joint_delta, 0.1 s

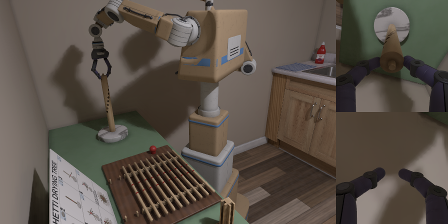R joints -34 13 -5 140 1 -41 -75, 358 -257 283, 89 11 -44, -7 99 11, 19, tips 0 -18 146, 0 17 146. L joints 116 14 -137 58 -68 41 32, 508 296 377, 0 0 -100, 17 99 0, 29, tips 0 23 145, 0 -22 146. Torso joints 683. Base. Camera -462 1095 654, 52 -76 -39, -84 -55 -5

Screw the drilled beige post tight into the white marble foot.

R500500500502500498500501t500500500i500500500 L512498478515523514244485t500476490i500535483 T499
